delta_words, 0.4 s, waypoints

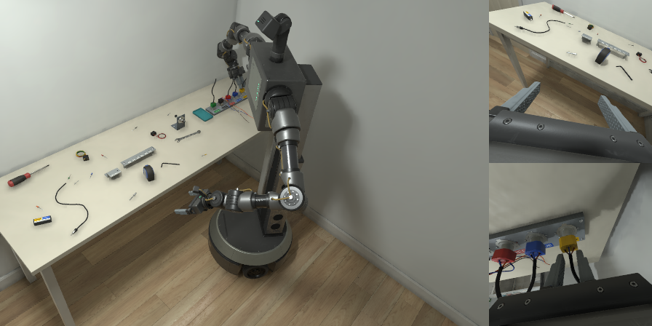R 143 1327 2216, 48 77 -43, 67 0 74, 23. L -114 1284 1112, -75 55 35, 41 -3 91, 110. Base. Camera 1404, 8 67 74, 99 -12 0

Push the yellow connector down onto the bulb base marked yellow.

R right 1 down 13 near 1 L right 0 B500500500
